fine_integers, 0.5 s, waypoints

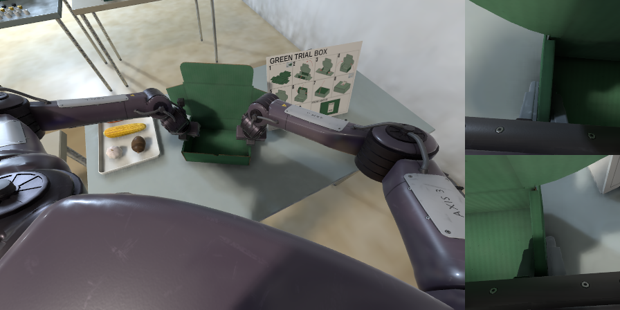R 553 93 827, 39 9 -92, 25 -97 1, 9. L 494 342 827, 39 9 -91, 24 -97 1, 9. Base. Camera 119 26 1440, 47 16 -87, 32 -95 0
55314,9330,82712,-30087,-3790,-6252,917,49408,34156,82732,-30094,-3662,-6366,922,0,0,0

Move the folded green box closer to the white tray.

55342,9448,82087,-30041,-3807,-6348,2818,49533,34187,82182,-30061,-3687,-6337,2823,-1,-8,1
